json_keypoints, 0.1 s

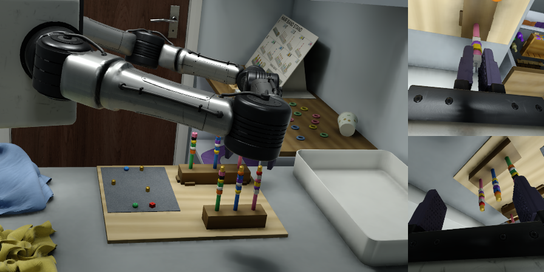R 491 -199 246, 0 0 -100, -70 71 0, 94. L 640 101 159, 0 0 -100, 19 98 0, 12. Base. Camera -179 -1295 831, 41 82 -39, 91 -40 11
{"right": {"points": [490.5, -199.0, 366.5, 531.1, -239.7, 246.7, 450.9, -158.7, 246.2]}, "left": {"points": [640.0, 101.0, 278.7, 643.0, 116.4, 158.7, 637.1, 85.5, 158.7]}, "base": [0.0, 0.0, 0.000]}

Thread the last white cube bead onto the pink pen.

{"right": {"points": [490.4, -199.1, 366.5, 531.1, -239.8, 246.8, 450.9, -158.8, 246.2]}, "left": {"points": [640.0, 101.1, 278.8, 644.4, 124.2, 158.7, 635.7, 77.5, 158.8]}, "base": [0.0, -0.1, 0.000]}
